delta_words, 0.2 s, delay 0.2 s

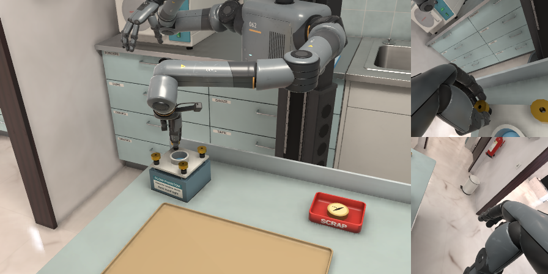R -215 382 1343, -1 100 0, -78 -1 -62, 96, tips 17 -13 122, 29 106 123, 6 107 125, -18 107 121. L -109 591 1051, 0 100 1, 4 1 -100, 18, tips 17 -30 123, 25 -64 124, 6 -65 125, -14 -42 56. Base. Camera 1570, -2 49 87, 100 3 0

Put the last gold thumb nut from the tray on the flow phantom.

R away 1t500500500 L left 1 up 3 ccw 1 close 11t499495499i500502500m500503499r500500500 B500500500
